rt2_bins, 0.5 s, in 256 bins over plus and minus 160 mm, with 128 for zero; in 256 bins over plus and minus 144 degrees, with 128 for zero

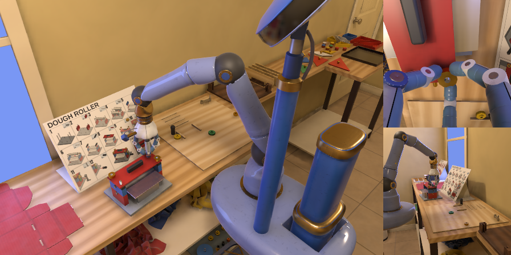R 425 261 128, 1 1 -100, 87 -49 0, 18, tips 0 -16 145, 16 3 145, -13 13 145. Base. Camera -397 739 909, 62 -53 -58, -66 -76 -1

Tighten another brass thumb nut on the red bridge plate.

0 128 129 128 128 128 120 214 128 113 135 151 133 139 113 142 138 128 128 128
